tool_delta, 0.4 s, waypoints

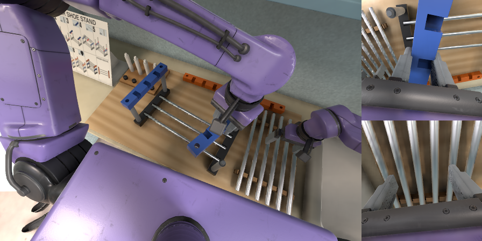R 401 550 164, 0 100 0, -94 0 34, 94. L 119 365 168, -2 100 -1, -65 -1 76, 36. Base. Head 20 64. Camera 633, 0 90 44, 100 0 0

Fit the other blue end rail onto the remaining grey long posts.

R500500500500500500500 L452450550501498471490 B500500500
